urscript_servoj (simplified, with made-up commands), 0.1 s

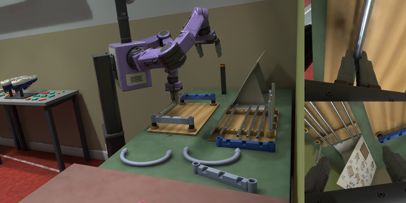R joints 107 82 103 125 -39 -110 48, 425 -279 368, 32 23 -92, -56 83 1, 94. L joints 104 3 64 116 -68 -73 -3, 286 -54 87, 0 0 -100, 74 -67 0, 11. Torso joints 830. Base. Camera -214 -1535 543, 23 94 -27, 96 -27 -12
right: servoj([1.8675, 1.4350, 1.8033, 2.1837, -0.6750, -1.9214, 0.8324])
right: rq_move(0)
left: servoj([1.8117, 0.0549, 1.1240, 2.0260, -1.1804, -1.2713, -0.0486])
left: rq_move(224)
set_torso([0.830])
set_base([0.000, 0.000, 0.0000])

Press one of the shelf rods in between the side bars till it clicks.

right: servoj([1.8673, 1.4365, 1.8036, 2.1840, -0.6750, -1.9204, 0.8310])
left: servoj([1.8094, 0.0501, 1.1239, 2.0259, -1.1829, -1.2676, -0.0474])
left: rq_move(255)
set_base([0.000, 0.000, 0.0002])
